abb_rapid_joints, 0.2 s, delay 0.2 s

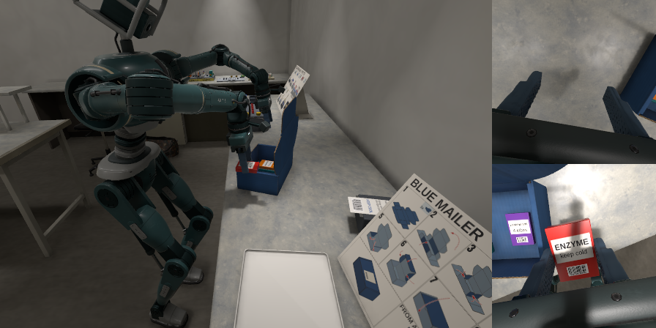R joints 103 35 -111 111 87 -72 77, 442 -123 141, 14 0 -99, -4 -100 -1, 49. L joints 106 62 -116 109 84 -68 49, 472 303 137, 21 1 -98, 1 -100 0, 80. Torso joints 399. Base. Camera 586 -865 551, -17 86 -47, 98 18 -4
T_ROB_R: MoveAbsJ [103.3,35.4,-111.0,111.1,87.5,-71.7,77.4], vmax, fine, tool0;
T_ROB_R: g_MoveTo 49.4;
T_ROB_L: MoveAbsJ [106.2,62.0,-116.5,109.3,83.6,-68.0,48.6], vmax, fine, tool0;
T_ROB_L: g_MoveTo 79.6;
Set_torso [399.3];
Set_base [0.0,0.0,0.0];

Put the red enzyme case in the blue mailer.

T_ROB_R: MoveAbsJ [100.9,17.2,-109.1,98.4,90.2,-72.1,89.9], vmax, fine, tool0;
T_ROB_R: g_MoveTo 46.8;
T_ROB_L: MoveAbsJ [106.0,62.0,-116.5,109.3,83.5,-67.8,48.6], vmax, fine, tool0;
Set_torso [400.6];
